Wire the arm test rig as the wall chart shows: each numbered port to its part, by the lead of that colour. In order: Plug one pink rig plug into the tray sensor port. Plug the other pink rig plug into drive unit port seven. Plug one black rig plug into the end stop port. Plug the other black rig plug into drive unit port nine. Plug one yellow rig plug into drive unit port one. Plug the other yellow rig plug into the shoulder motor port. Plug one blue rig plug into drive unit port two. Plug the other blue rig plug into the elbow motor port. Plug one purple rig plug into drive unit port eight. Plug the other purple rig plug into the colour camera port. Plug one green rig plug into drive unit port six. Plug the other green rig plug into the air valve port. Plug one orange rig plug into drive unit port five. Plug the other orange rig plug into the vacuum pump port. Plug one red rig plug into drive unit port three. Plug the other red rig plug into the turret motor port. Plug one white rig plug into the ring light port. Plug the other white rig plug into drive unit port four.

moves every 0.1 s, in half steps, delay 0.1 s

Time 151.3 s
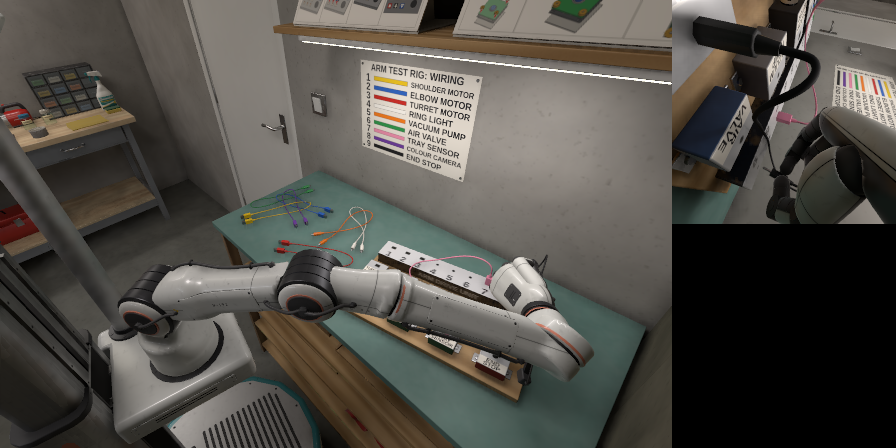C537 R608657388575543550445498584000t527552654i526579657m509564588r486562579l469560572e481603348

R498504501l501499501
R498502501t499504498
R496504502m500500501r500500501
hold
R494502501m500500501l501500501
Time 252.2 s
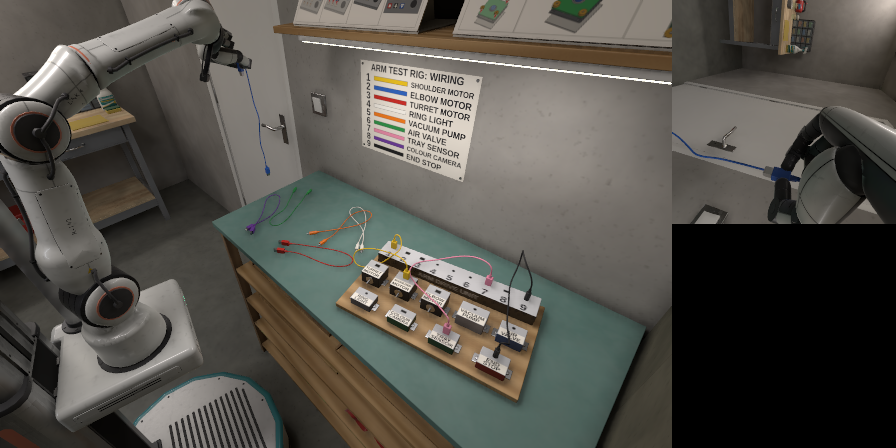C537 R423549530550552569419500559001t524551654i526581655m509564589r486560580l469560572e368538382

hold
hold
hold
hold
hold
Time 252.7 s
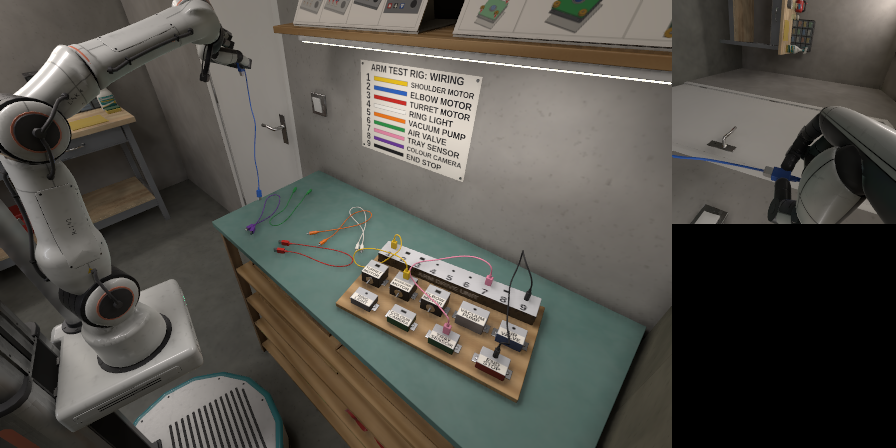C537 R423549530550552569419500559001t524551654i526581655m509564589r486560580l469560572e368538382

hold
hold
hold
hold
hold
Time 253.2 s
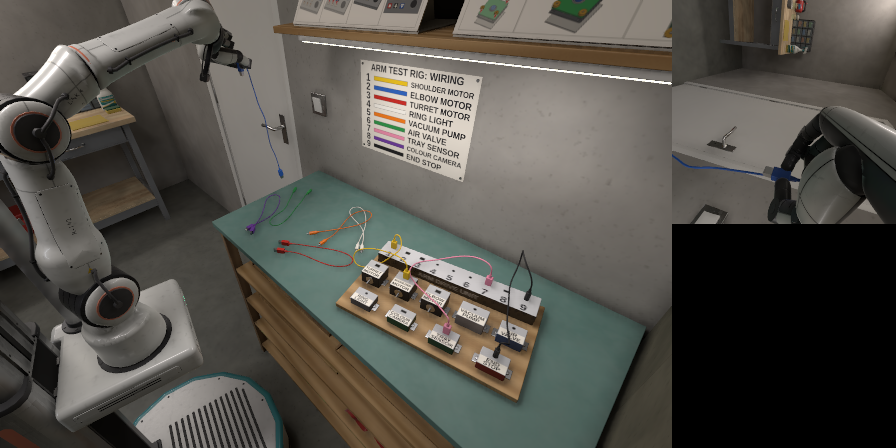C537 R423549530550552569419500559001t524551654i526581655m509564589r486560580l469560572e368538382

hold
hold
hold
hold
hold
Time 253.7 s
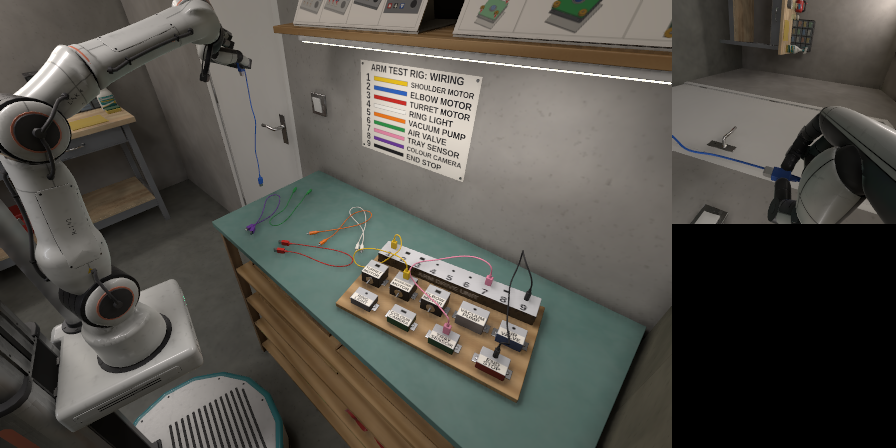C537 R423549530550552569419500559001t524551654i526581655m509564589r486560580l469560572e368538382

hold
hold
hold
hold
hold
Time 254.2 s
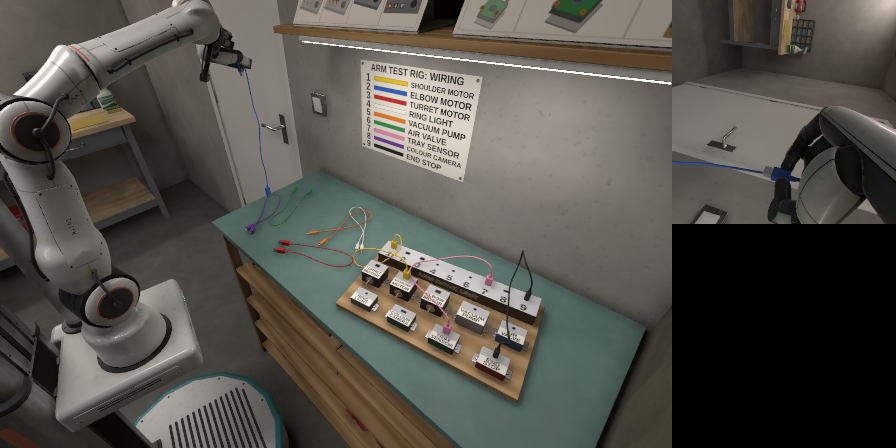C537 R423549530550552569419500559001t524551654i526581655m509564589r486560580l469560572e368538382

hold
hold
hold
hold
hold
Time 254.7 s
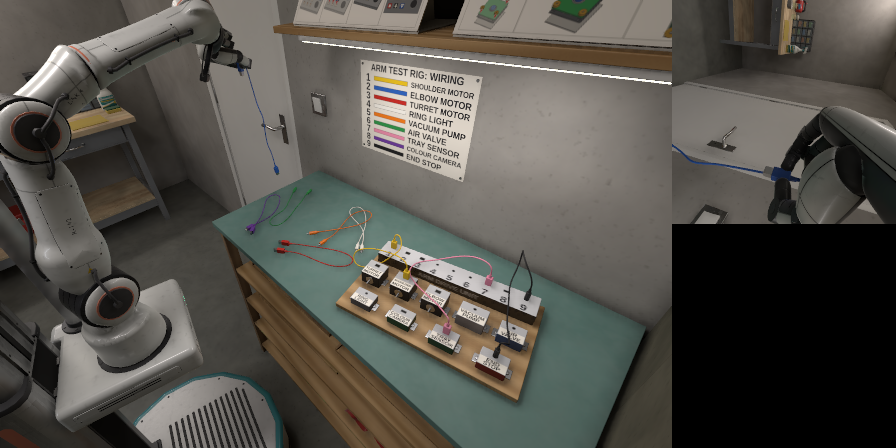C537 R423549530550552569419500559001t524551654i526581655m509564589r486560580l469560572e368538382

hold
hold
hold
hold
hold
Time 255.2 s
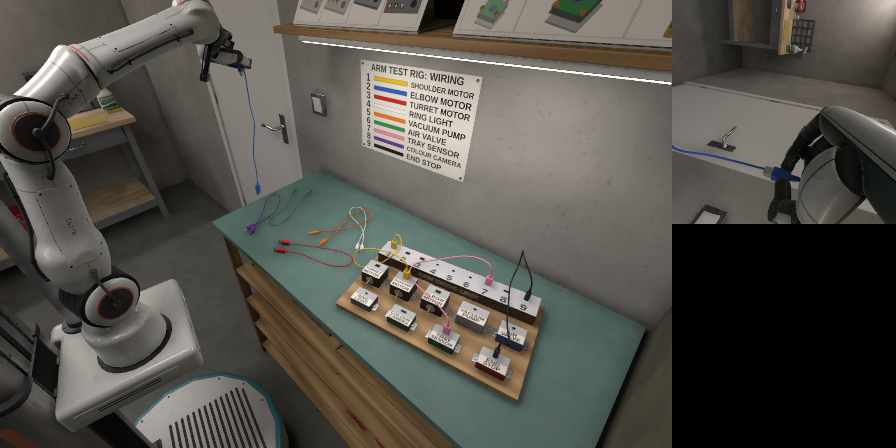C537 R423549530550552569419500559001t524551654i526581655m509564589r486560580l469560572e368538382

hold
hold
hold
hold
hold
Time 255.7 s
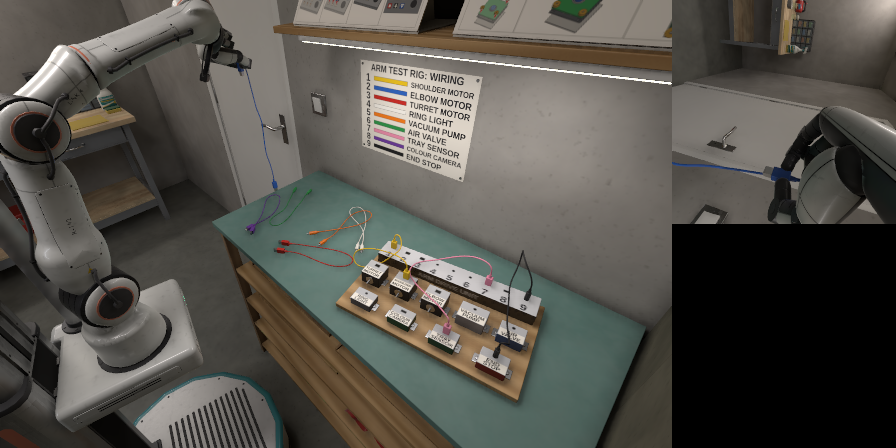C537 R423549530550552569419500559001t524551654i526581655m509564589r486560580l469560572e368538382

hold
hold
hold
hold
hold
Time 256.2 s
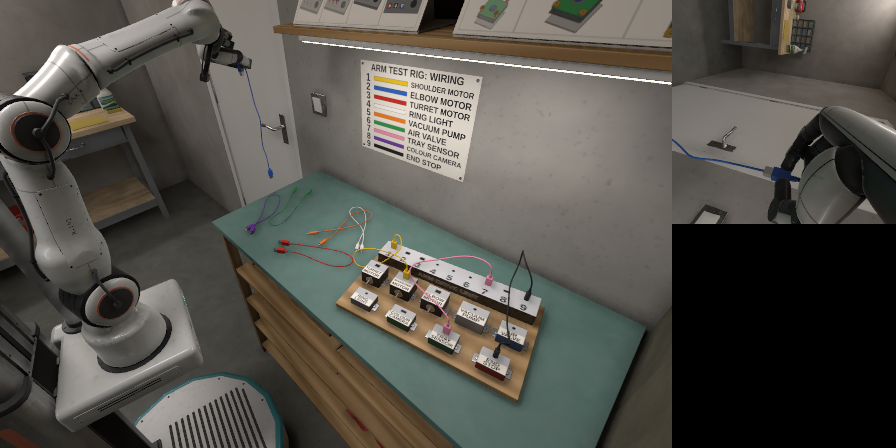C537 R423549530550552569419500559001t524551654i526581655m509564589r486560580l469560572e368538382

hold
hold
hold
hold
hold
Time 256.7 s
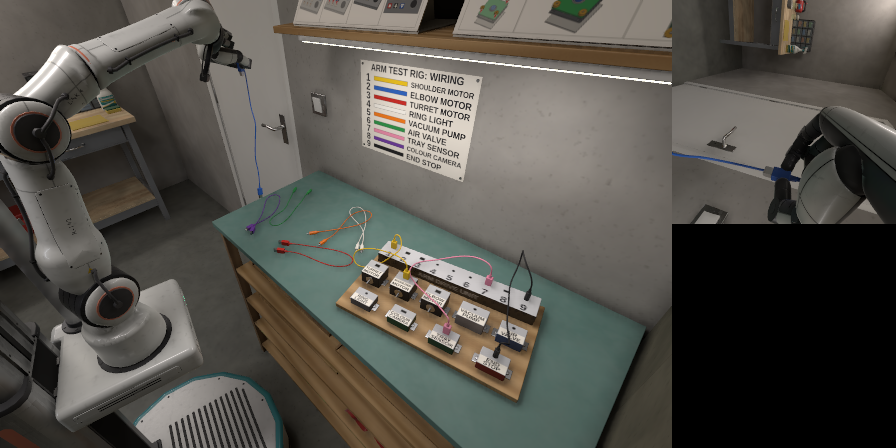C537 R423549530550552569419500559001t524551654i526581655m509564589r486560580l469560572e368538382

hold
hold
hold
hold
hold
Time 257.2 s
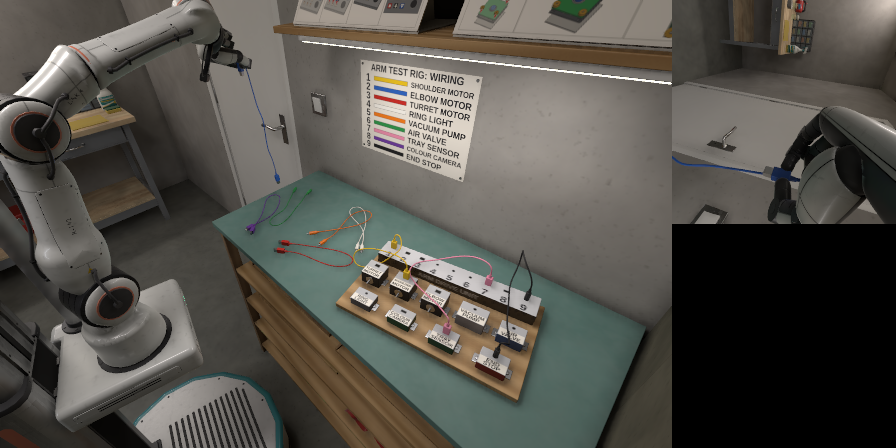C537 R423549530550552569419500559001t524551654i526581655m509564589r486560580l469560572e368538382

hold
hold
hold
hold
hold
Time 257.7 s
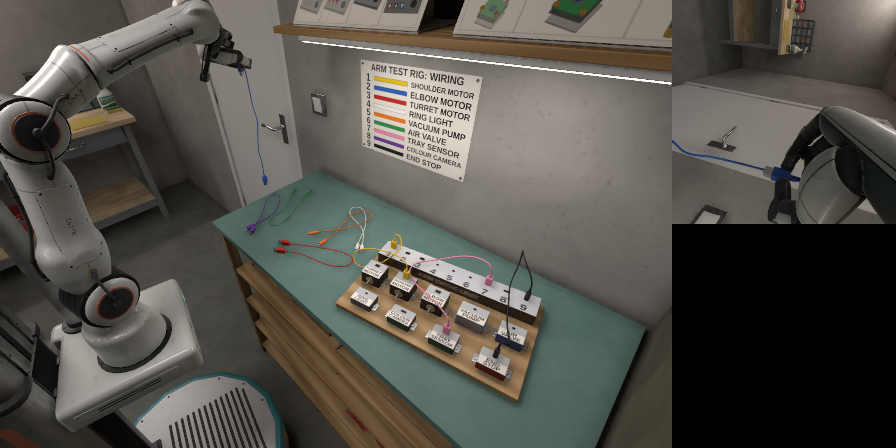C537 R423549530550552569419500559001t524551654i526581655m509564589r486560580l469560572e368538382

hold
hold
hold
hold
hold
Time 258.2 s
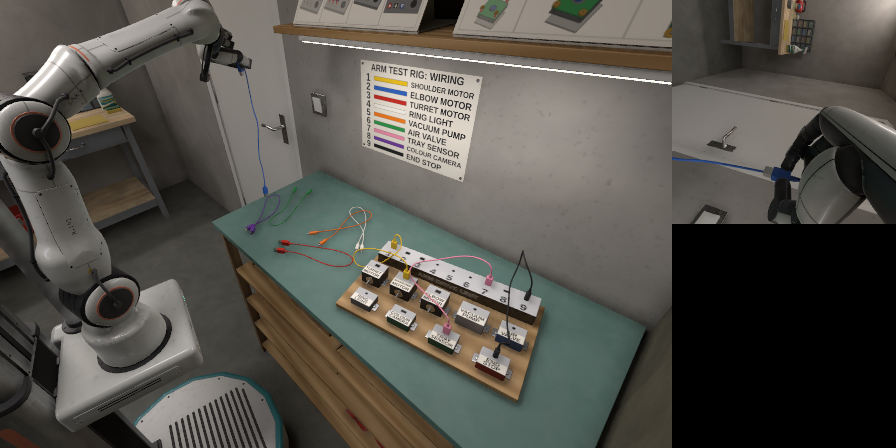C537 R423549530550552569419500559001t524551654i526581655m509564589r486560580l469560572e368538382

hold
hold
hold
hold
hold
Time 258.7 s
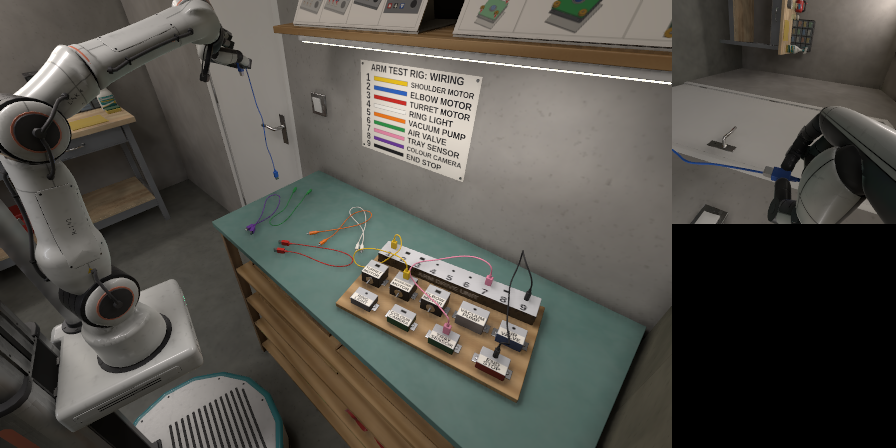C537 R423549530550552569419500559001t524551654i526581655m509564589r486560580l469560572e368538382

hold
hold
hold
hold
hold
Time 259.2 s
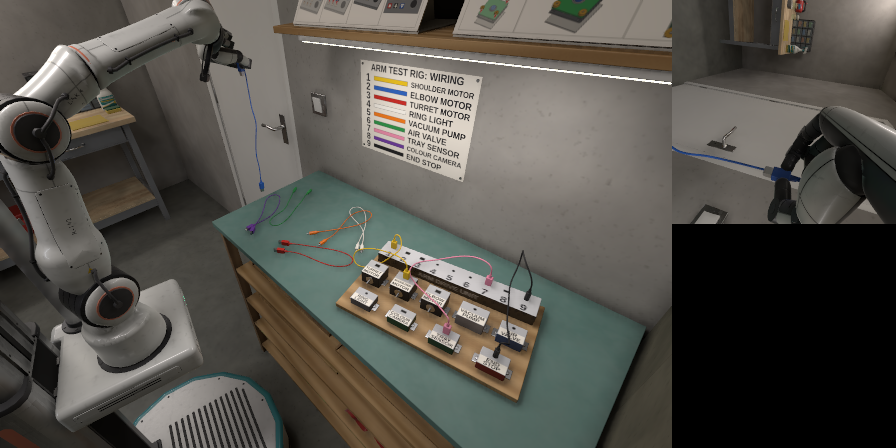C537 R423549530550552569419500559001t524551654i526581655m509564589r486560580l469560572e368538382

hold
hold
hold
hold
hold
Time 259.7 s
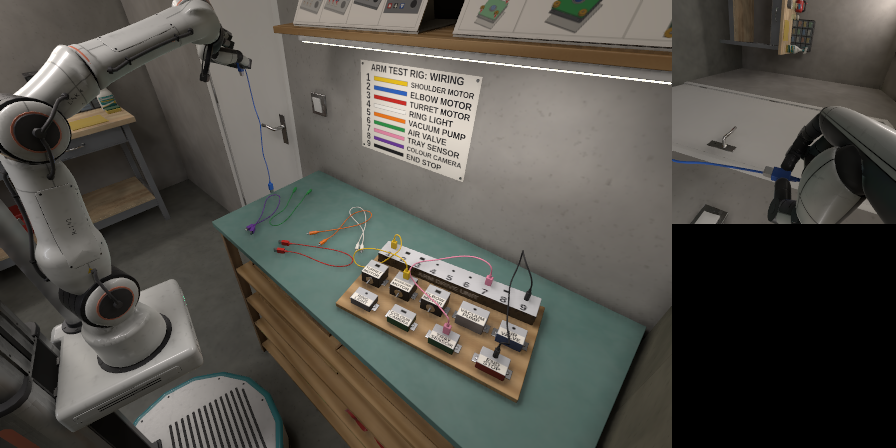C537 R423549530550552569419500559001t524551654i526581655m509564589r486560580l469560572e368538382

hold
hold
hold
hold
hold
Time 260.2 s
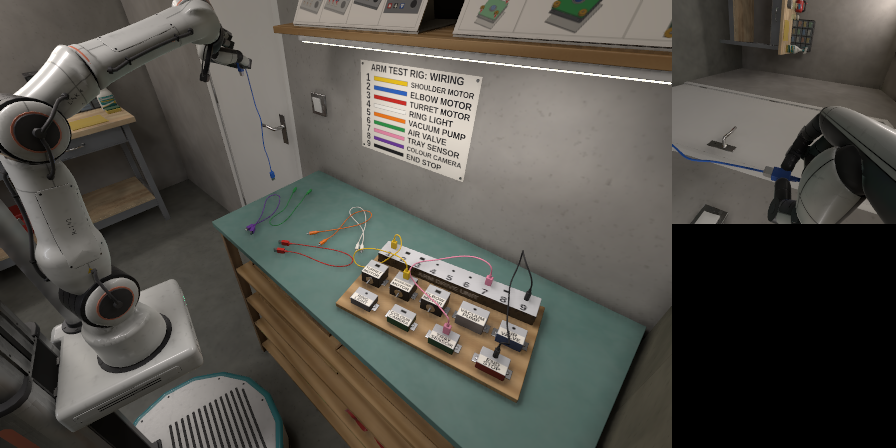C537 R423549530550552569419500559001t524551654i526581655m509564589r486560580l469560572e368538382

hold
hold
hold
hold
hold
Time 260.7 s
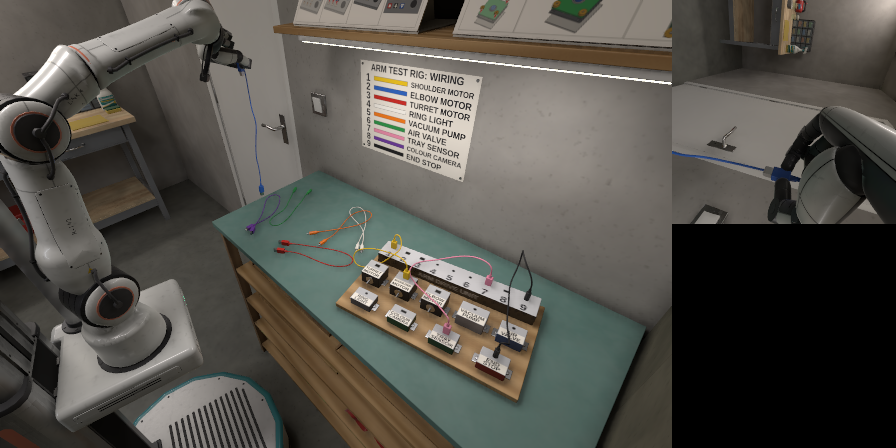C537 R423549530550552569419500559001t524551654i526581655m509564589r486560580l469560572e368538382

hold
hold
hold
hold
hold
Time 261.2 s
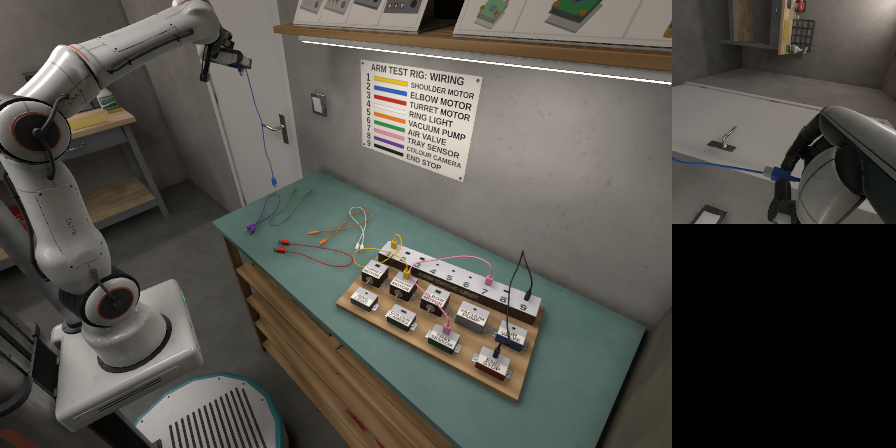C537 R423549530550552569419500559001t524551654i526581655m509564589r486560580l469560572e368538382

hold
hold
hold
hold
hold
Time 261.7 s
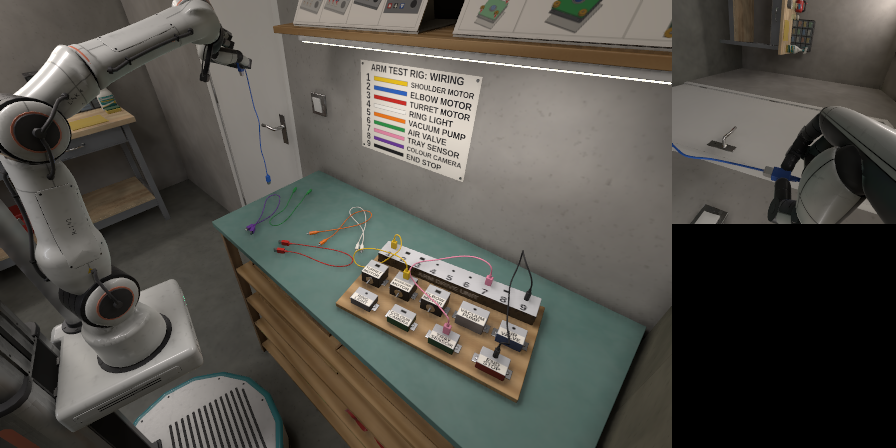C537 R423549530550552569419500559001t524551654i526581655m509564589r486560580l469560572e368538382

hold
hold
hold
hold
hold
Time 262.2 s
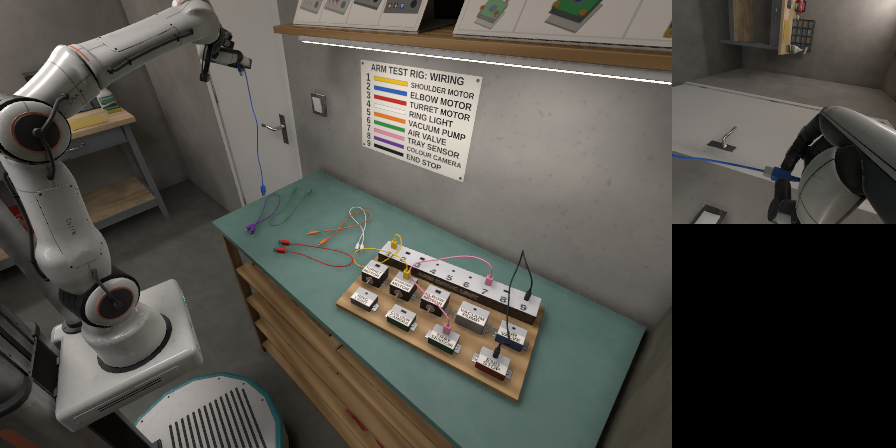C537 R423549530550552569419500559001t524551654i526581655m509564589r486560580l469560572e368538382

hold
hold
hold
hold
hold
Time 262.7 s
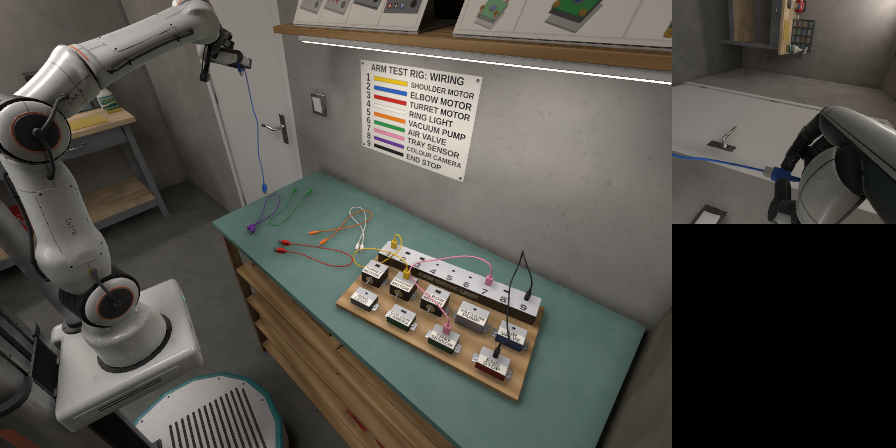C537 R423549530550552569419500559001t524551654i526581655m509564589r486560580l469560572e368538382

hold
hold
hold
hold
hold
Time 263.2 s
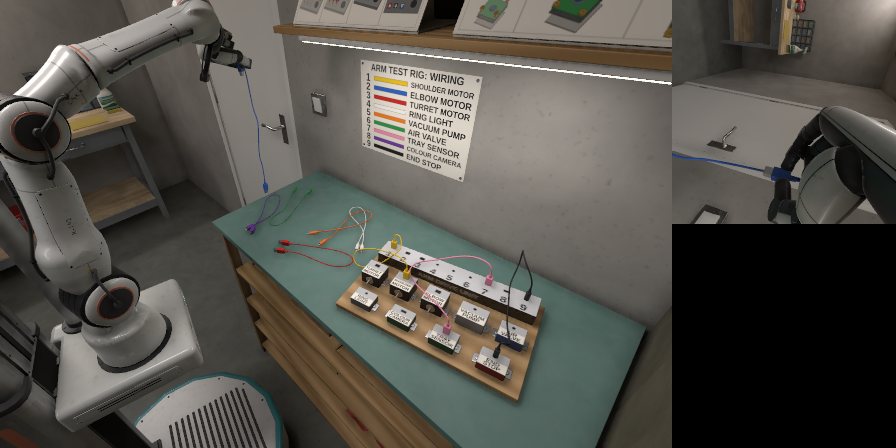C537 R423549530550552569419500559001t524551654i526581655m509564589r486560580l469560572e368538382

hold
hold
hold
hold
hold
